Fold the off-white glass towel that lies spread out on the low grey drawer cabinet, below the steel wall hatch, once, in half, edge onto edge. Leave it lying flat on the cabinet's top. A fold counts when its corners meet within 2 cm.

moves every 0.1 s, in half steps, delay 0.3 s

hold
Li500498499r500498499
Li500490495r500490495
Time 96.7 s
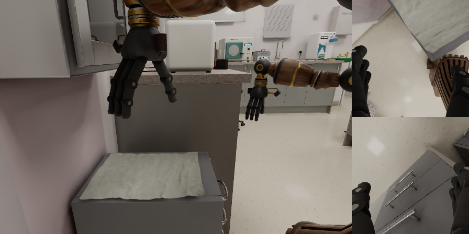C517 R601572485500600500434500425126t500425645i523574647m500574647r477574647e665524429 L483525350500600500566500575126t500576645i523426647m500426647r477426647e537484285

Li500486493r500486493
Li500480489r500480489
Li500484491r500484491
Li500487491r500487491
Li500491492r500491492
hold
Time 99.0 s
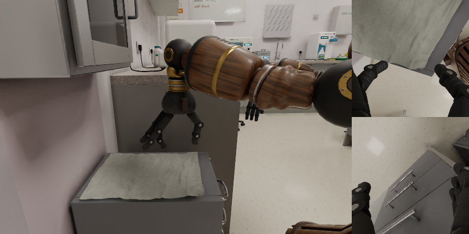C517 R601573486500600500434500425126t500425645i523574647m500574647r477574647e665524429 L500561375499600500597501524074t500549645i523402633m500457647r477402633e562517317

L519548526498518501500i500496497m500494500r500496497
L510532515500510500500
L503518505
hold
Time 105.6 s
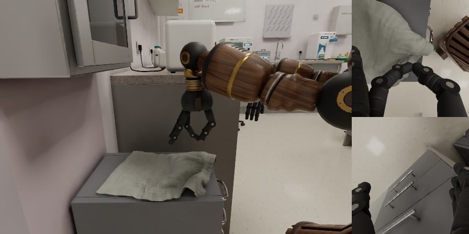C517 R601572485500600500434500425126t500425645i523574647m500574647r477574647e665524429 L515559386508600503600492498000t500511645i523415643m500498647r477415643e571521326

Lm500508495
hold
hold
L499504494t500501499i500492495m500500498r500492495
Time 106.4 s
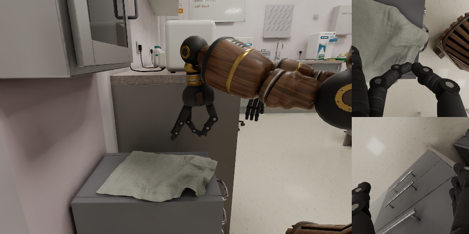C517 R601573486500600500434500425126t500425645i523574647m500574647r477574647e665524429 L516557385510599503600490498000t500511645i523413641m500496646r477413641e570520326

L489528458498498508500i500491492r500491492
L489528456498498508500t500502500
L490528457498500508500i500496496r500496496
L489528458499500507500i500496496r500496496
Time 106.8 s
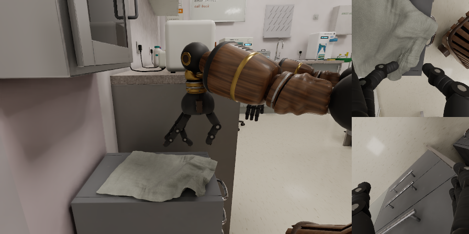C517 R601573485500600500434500425126t500425645i523574647m500574647r477574647e665524429 L514562378505600502600495498039t500529645i523403634m500472647r477403634e570520318

L489528458499498507500
L489530463498498505500i500496496r500496496
L492530468499500503500
L493526474
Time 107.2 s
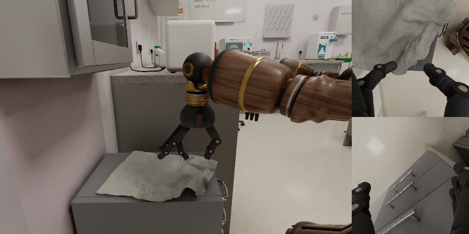C517 R601573485500600500434500425126t500425645i523574647m500574647r477574647e665524429 L511568368500600501600500499042t500531645i523401633m500471647r477401633e571518308

L493524479
L493518483i500496496r500496496
L496510489
L500504496
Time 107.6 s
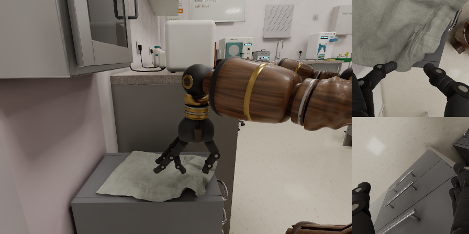C517 R601573485500600500434500425126t500425645i523574647m500574647r477574647e665524429 L509575362498600500600502500042t500531645i523401633m500471647r477401633e571515301

Li500496496r500496496
L500500500
hold
L500500500
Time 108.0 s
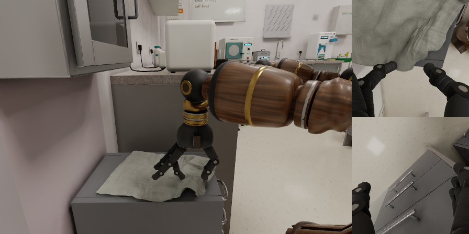C517 R601573485500600500434500425126t500425645i523574647m500574647r477574647e665524429 L508577360498600500600502500042t500531645i523402633m500471647r477402633e571515300

L500504500i500496496r500496496
L500512500
L500522500
L500530500
L498532501i500494494r500494494
L500530500
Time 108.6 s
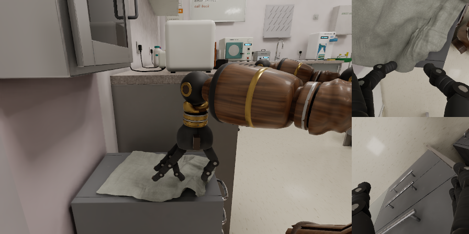C517 R601573485500600500434500425126t500425645i523574647m500574647r477574647e665524429 L508578360498600500600502500042t500531645i523402633m500471647r477402633e571515300

L500524500
L500518500i500496496r500496496
L500512500
L500506500
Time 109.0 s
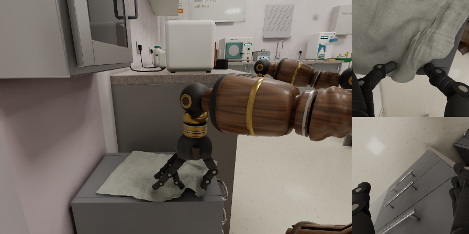C517 R601573485500600500434500425126t500425645i523574647m500574647r477574647e665524429 L508585360498600500600502500042t500531645i523401633m500471647r477401633e573516303

hold
hold
Lt500496500m500505499
Lr500496496
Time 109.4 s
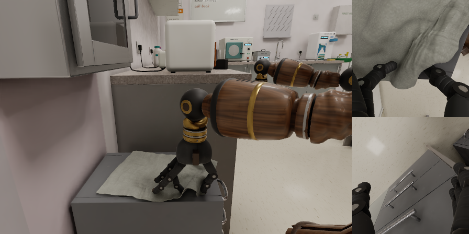C517 R601573485500600500434500425126t500425645i523574647m500574647r477574647e665524429 L508588360498600500600502500042t500530645i523401633m500471647r477401633e573517304

Lm500505500
L501504497t500496500m500504500
Lt500496500m500504500
Lt500496500m500505500
Lt500496500m500505500
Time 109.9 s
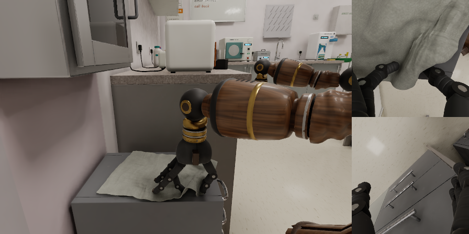C517 R601573485500600500434500425126t500425645i523574647m500574647r477574647e665524429 L508588360498600500600502500036t500528645i523402633m500475646r477402633e573517304

Lt500496500m500504500
Lt500496500m500505500
Lt500496500m500505500
Lt500496500
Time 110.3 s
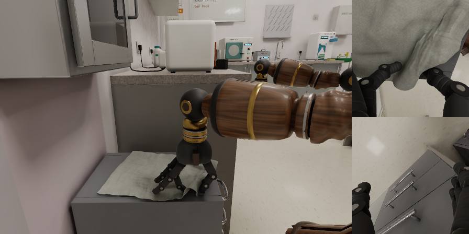C517 R601573485500600500434500425126t500425645i523574647m500574647r477574647e665524429 L508588360498600500600502500028t500526645i523402633m500480646r477402633e573517304

Lt500496500m500505500
Lm500505500
Lt500496500m500505500
Lt500501501m500505500
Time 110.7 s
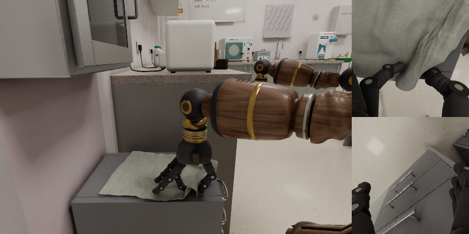C517 R601573485500600500434500425126t500425645i523574647m500574647r477574647e665524429 L508588360498600500600502500020t500522644i523402633m500485647r477402633e573517304

Lm500505500
Lm500505500
Lt500502500m500505500
Lm500505500
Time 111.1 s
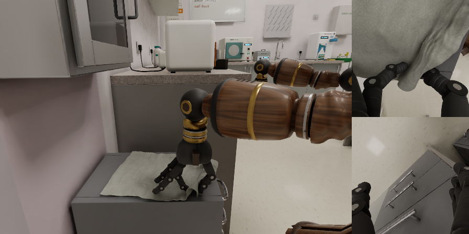C517 R601573485500600500434500425126t500425645i523574647m500574647r477574647e665524429 L508588360498600500600502500013t500520645i523402633m500490647r477402633e573517304

Lm500506500
Lt500499500i500496496m500502499
Lt500496499i500497497m500506497r500497497
L502504499t500493498i500501501m500508495r500501501
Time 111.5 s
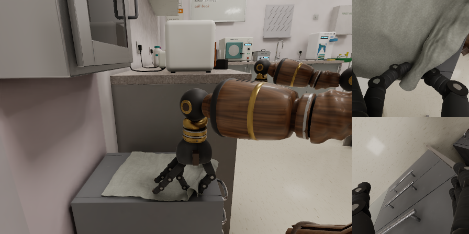C517 R601573485500600500434500425126t500425645i523574647m500574647r477574647e665524429 L508588360498600500600502500009t500521644i523402633m500495647r477402633e573517304

Li500504503r500504503
Lt500494499i500506504r500505504
Li500506504r500506504
Li500507504r500506504
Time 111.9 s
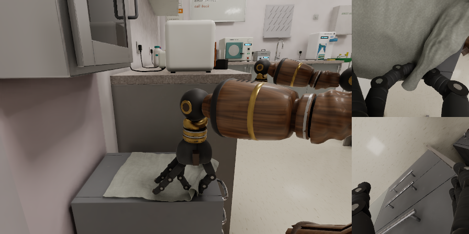C517 R601573485500600500434500425126t500425645i523574647m500574647r477574647e665524429 L508588360498600500600502500001t500520644i523403634m500501645r477403634e573517304

Li500507504
Li500507504r500505503
Lt500493498i500507504m500508496
Lt500487495m500516490
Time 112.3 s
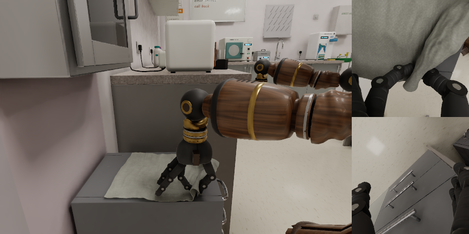C517 R601573485500600500434500425126t500425645i523574647m500574647r477574647e665524429 L508588360498600500600502500000t500519644i523409638m500501644r477409639e573517304

Lt500481492i500504502m500524484r500502501
L504498498i500503501r500503501
L507494496i500503501r500503502
L511488496i500503501m500525483r500504502
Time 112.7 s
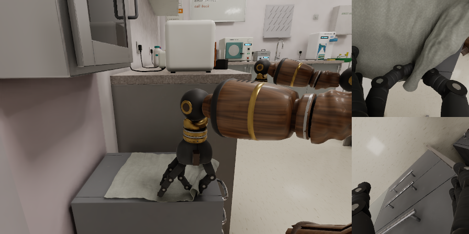C517 R601573485500600500434500425126t500425645i523574647m500574647r477574647e665524429 L508588360498600500600502500000t500518644i523417643m500501644r477414641e573517304

L516484496r500504502
L518482495r500502501
L516480496r500502501
L514478497t500482492r500502501
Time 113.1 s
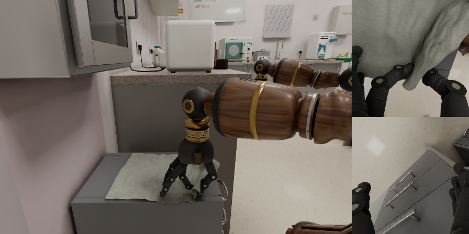C517 R601573485500600500434500425126t500425645i523574647m500574647r477574647e665524429 L510587359498600500600502500000t500518644i523421644m500501644r477417643e574517302

L515476499500500500500t500482492m500527482
L513474500m500528481r500501500
L511474499t500483492r500501500
L506480499r500501500
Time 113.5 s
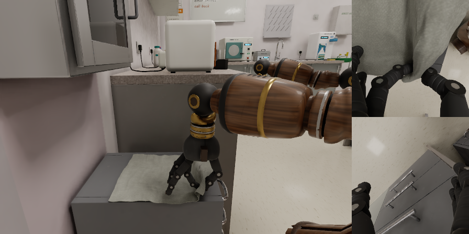C517 R601573485500600500434500425126t500425645i523574647m500574647r477574647e665524429 L513584358497600500600503500000t500516644i523422645m500500645r477420644e576516299

L504486498
L501492497
L502494499
hold
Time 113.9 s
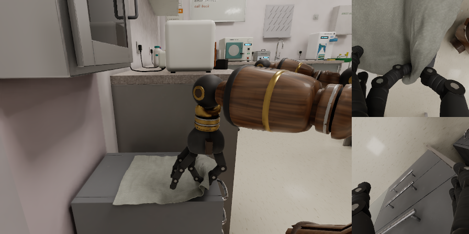C517 R601572485500600500434500425126t500425645i523574647m500574647r477574647e665524429 L515579358497600500600503500000t500515643i523422645m500499646r477422645e576515296

L500498500
hold
hold
hold
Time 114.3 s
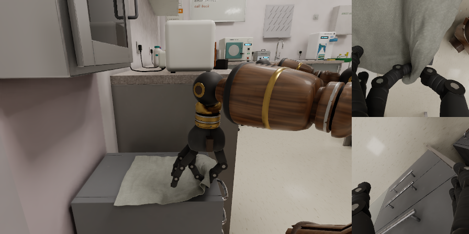C517 R601573485500600500434500425126t500425645i523574647m500574647r477574647e665524429 L515578357497600500600503500000t500515643i523422645m500499646r477422645e576514296

hold
L500496500
L501492502
L499488503
L499484503
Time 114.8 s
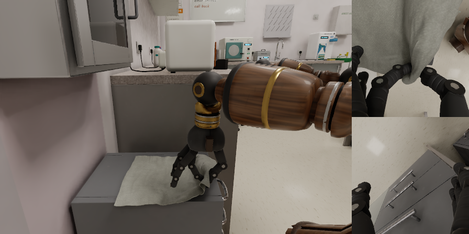C517 R601573485500600500434500425126t500425645i523574647m500574647r477574647e665524429 L515578357497600500600503500000t500515643i523422645m500499646r477422645e576514296

L499482503
L499480503
L499480503
L499484503
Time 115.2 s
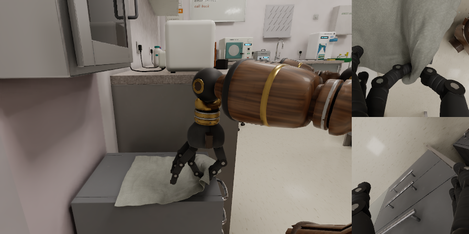C517 R601573485500600500434500425126t500425645i523574647m500574647r477574647e665524429 L515575358497600500600503500000t500515643i523422645m500499646r477422645e575514295

L499488503
L499490503
hold
hold
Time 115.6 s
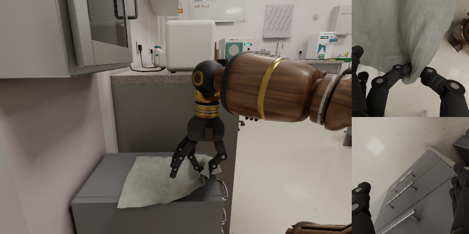C517 R601573485500600500434500425126t500425645i523574647m500574647r477574647e665524429 L515571359497600500600503500000t500515643i523422645m500499646r477422645e574513295

hold
hold
L506504499500500496500
L513510495500500491500
L523518492500500487500
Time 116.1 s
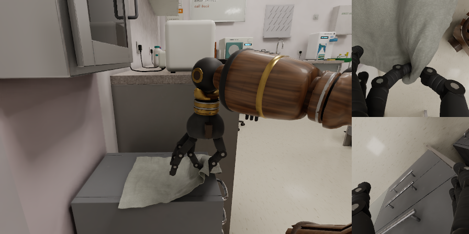C517 R601573485500600500434500425126t500425645i523574647m500574647r477574647e665524429 L514570359497600500600503500000t500515643i523422645m500499646r477422645e573513295

L529524491500500484500
L531528490500500484500
L531528490501500486500
L529526491
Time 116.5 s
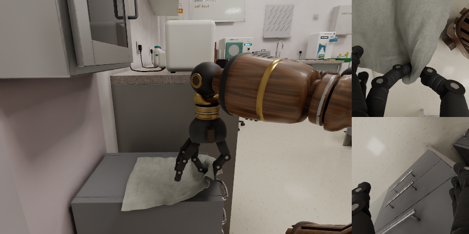C517 R601573485500600500434500425126t500425645i523574647m500574647r477574647e665524429 L518573358505600500600495500000t500515643i523422645m500499646r477422645e573513295

L525524491501500497500
L519518492
L511512496m500528481
Lt500489495i500494497m500517488r500494497
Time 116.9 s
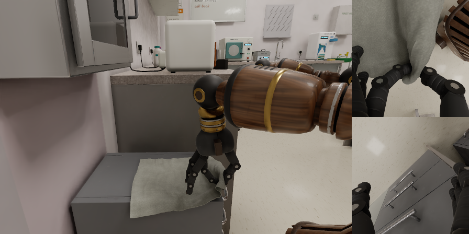C517 R601573485500600500434500425126t500425645i523574647m500574647r477574647e665524429 L525580356513599500599487500000t500515643i523422645m500499646r477422645e576514294

Lt500502500i500484491m500494498r500486492
Lt500510502i500480488m500478501r500481489
Lt500513502i500483489m500475501r500482488
Li500488491m500478502r500487490
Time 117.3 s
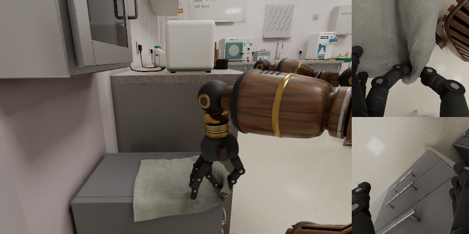C517 R601573485500600500434500425126t500425645i523574647m500574647r477574647e665524429 L527582355514599500599486500000t500515643i523420644m500499646r477420644e579514294

L502500499t500506501m500490501
hold
L500498500t500504500m500497500
L500492500t500512500m500489500
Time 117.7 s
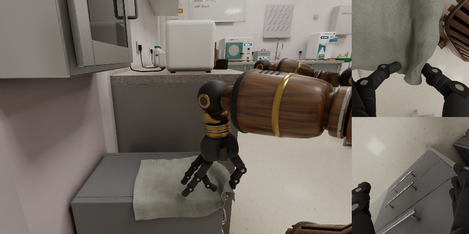C517 R601573485500600500434500425126t500425645i523574647m500574647r477574647e665524429 L527582355514599500599486500032t500525645i523400631m500476646r477402633e579514294

L498484501t500513500m500488500
L497474504
L494466506499500503500
L482464512498500505500
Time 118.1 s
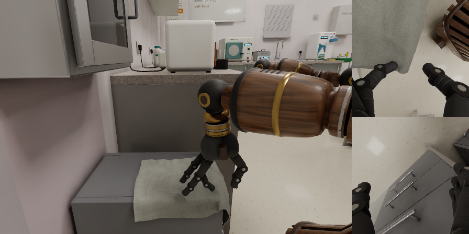C517 R601573485500600500434500425126t500425645i523574647m500574647r477574647e665524429 L527581355514599500599486500044t500531645i523398629m500469647r477402633e578514293

L467466523500500509500
L451474531500500516500
L439484538499500519500
L434494543500500516500
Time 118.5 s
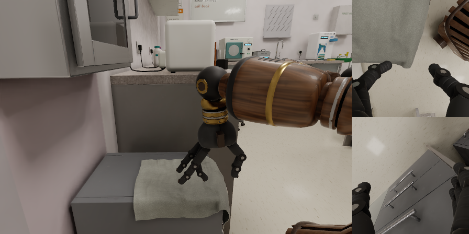C517 R601573485500600500434500425126t500425645i523574647m500574647r477574647e665524429 L524574357511599500599489500059t500539645i523398629m500463647r477402633e576513293

L433504544501500511500
L432514542
L433522541
L437524539
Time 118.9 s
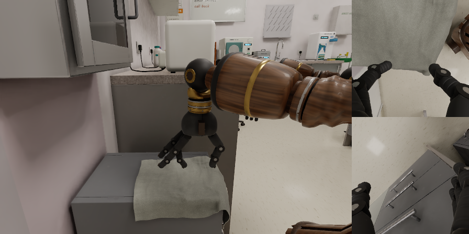C517 R601573485500600500434500425126t500425645i523574647m500574647r477574647e665524429 L510571366499600500600501500059t500539645i523398629m500462647r477402633e572516303

L442520536
L457514526
L473508517499500503500
L488504507
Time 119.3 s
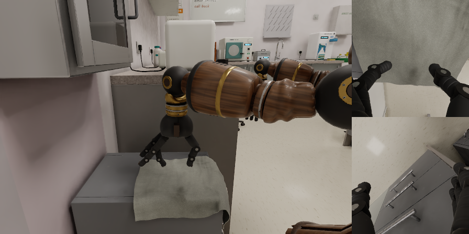C517 R601573485500600500434500425126t500425645i523574647m500574647r477574647e665524429 L496576375498600500600502500059t500539645i523398629m500462647r477402633e564518318

hold
hold
L500498500
hold
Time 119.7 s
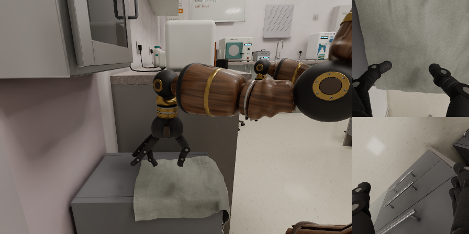C517 R601573485500600500434500425126t500425645i523574647m500574647r477574647e665524429 L490578378498600500600502500059t500539645i523398629m500462647r477402633e560517326

L500498500
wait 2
L504504498
L508514493
L513524491500498500500
L518532490500496500500
